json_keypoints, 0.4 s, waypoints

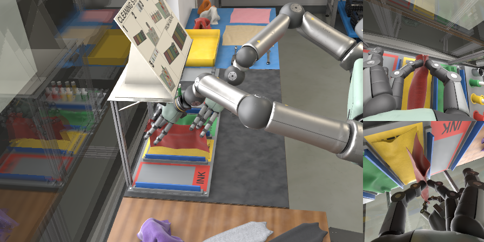R 659 22 151, 51 35 -79, -17 94 31, 0, tips 0 -3 143, 23 85 142, 0 14 147, -23 88 141. L 831 62 162, 76 -5 -65, 19 -94 29, 1, tips 0 12 144, 23 -86 141, 0 -7 145, -23 -87 141. Base. Camera 257 1256 1097, 29 -76 -58, -95 -31 -7
{"right": {"points": [598.4, -19.9, 245.2, 660.8, 12.9, 147.6, 657.4, 31.6, 153.7], "thumb": [0.0, -2.7, 143.2], "index": [23.0, 84.6, 141.7], "middle": [0.0, 14.2, 147.1], "ring": [-23.0, 87.5, 140.9]}, "left": {"points": [740.1, 67.0, 240.4, 833.2, 51.6, 165.5, 829.2, 71.5, 159.4], "thumb": [0.0, 12.2, 143.8], "index": [23.0, -85.8, 141.4], "middle": [0.0, -6.7, 144.7], "ring": [-23.0, -86.7, 140.9]}, "base": [0.0, 0.0, 0.000]}

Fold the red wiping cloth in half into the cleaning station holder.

{"right": {"points": [594.2, 4.7, 240.9, 656.2, 37.1, 142.8, 652.8, 55.9, 148.9], "thumb": [0.0, -0.9, 142.6], "index": [23.0, 85.0, 141.6], "middle": [0.0, 6.5, 144.0], "ring": [-23.0, 93.1, 137.1]}, "left": {"points": [735.2, 91.3, 236.4, 828.1, 76.7, 161.2, 824.3, 95.4, 155.4], "thumb": [0.0, 10.4, 142.9], "index": [23.0, -85.2, 141.4], "middle": [0.0, -5.0, 144.0], "ring": [-23.0, -86.3, 140.2]}, "base": [-0.3, 0.3, 0.000]}
